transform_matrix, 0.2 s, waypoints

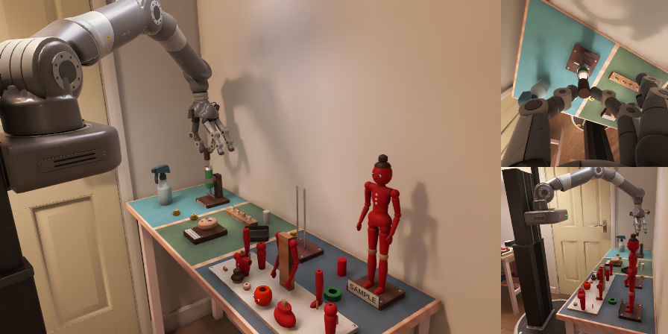R 685 356 920, 1 -5 -100, 21 -98 5, 17, tips 0 -22 176, 30 95 176, 0 18 178, -30 94 176. Base. Camera -156 -782 1243, 66 70 -28, 72 -69 -5
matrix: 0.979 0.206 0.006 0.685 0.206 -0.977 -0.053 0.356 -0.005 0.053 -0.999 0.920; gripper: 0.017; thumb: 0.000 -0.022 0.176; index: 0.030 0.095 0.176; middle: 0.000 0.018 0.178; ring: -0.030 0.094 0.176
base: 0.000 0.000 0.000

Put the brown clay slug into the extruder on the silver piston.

matrix: 0.979 0.204 0.016 0.686 0.205 -0.977 -0.054 0.356 0.005 0.056 -0.998 0.920; gripper: 0.003; thumb: 0.000 -0.014 0.173; middle: 0.000 0.004 0.172
